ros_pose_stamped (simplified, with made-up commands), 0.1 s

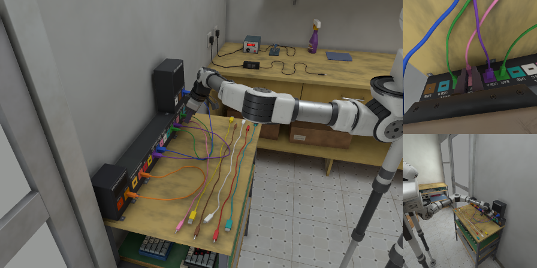R 908 -187 59, 39 0 -92, 0 100 0, 10. Base. Camera 525 847 721, 25 -79 -56, -96 -29 -2
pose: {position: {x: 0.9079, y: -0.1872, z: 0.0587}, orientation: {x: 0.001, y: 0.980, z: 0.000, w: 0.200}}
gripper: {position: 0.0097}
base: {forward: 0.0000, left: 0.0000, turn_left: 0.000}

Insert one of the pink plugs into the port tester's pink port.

pose: {position: {x: 0.9086, y: -0.1879, z: 0.0593}, orientation: {x: 0.002, y: 0.979, z: -0.001, w: 0.202}}
gripper: {position: 0.0004}
base: {forward: 0.0002, left: 0.0000, turn_left: 0.000}
